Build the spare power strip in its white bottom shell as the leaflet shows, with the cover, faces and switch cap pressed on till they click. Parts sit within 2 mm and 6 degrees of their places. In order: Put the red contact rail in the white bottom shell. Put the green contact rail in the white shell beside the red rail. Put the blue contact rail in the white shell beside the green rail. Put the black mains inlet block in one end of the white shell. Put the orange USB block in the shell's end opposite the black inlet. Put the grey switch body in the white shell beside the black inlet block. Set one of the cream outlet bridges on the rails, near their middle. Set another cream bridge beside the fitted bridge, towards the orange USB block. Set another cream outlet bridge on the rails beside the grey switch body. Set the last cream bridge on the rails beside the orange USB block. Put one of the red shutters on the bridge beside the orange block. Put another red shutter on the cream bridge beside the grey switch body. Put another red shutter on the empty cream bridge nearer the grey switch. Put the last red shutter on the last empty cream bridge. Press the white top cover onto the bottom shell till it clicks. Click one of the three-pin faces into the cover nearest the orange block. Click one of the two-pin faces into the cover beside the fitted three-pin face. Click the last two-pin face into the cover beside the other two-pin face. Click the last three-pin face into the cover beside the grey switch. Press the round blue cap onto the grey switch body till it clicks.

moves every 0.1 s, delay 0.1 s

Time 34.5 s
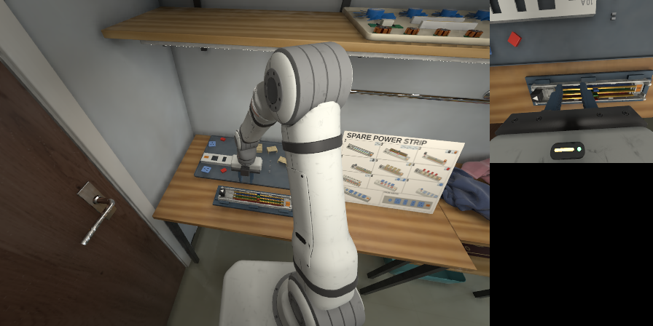C548 R508663376500600500599500487033e526533320

R557500515
R557500515500498499500
R556500515
R556500515501499500500
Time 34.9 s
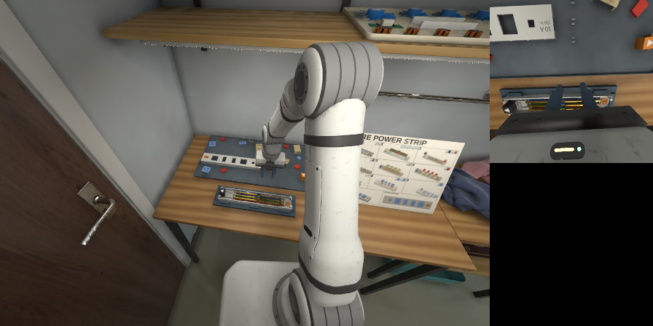C548 R534663383500600500599500490033e540534324

R556500515501498500500
R557500515
R556501515500498499500
R551505514
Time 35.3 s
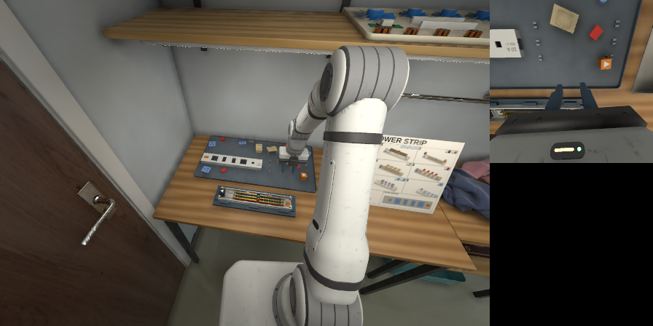C548 R554663389499600501600501492033e548536326

R542513511500499499500
R529519507
R514519504
R504514502
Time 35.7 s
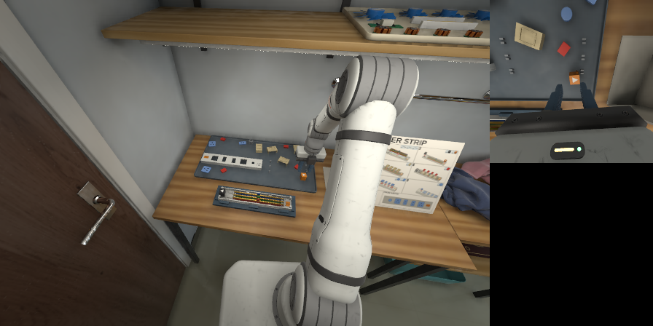C548 R572668393500600500600500493033e557541332

hold
hold
hold
hold
